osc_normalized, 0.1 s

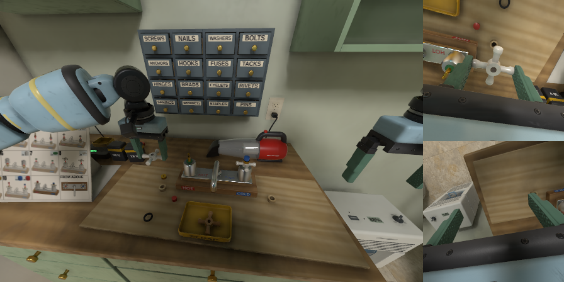R 425 -301 244, -1 0 -100, 0 100 0, 110. L 506 235 186, 1 1 -100, 0 100 1, 67. Base. Head 7 32. Camera 187 11 456, 84 10 -54, 12 -99 0

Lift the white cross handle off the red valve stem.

[0.000, 0.000, 0.000, 0.000, 0.000, 0.000, -1.00, -0.048, 0.066, -0.122, 0.000, 0.000, 0.000, -0.08, 0.000, 0.000, 0.000, 0.000, 0.000]
